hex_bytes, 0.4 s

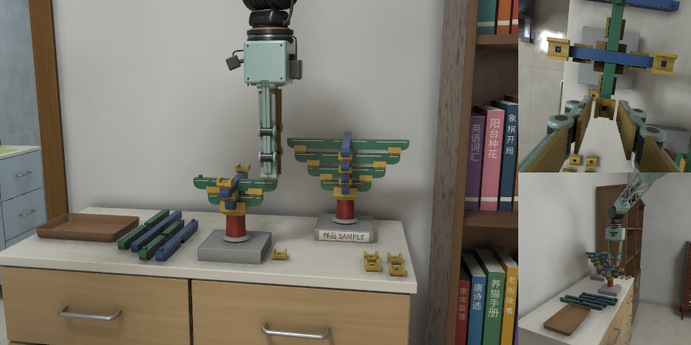R 23 189 1047, 0 100 1, 20 -1 98, 38. Camera 378, 0 19 98, 100 1 0

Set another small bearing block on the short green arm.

6ED9065F080E8647E5C06
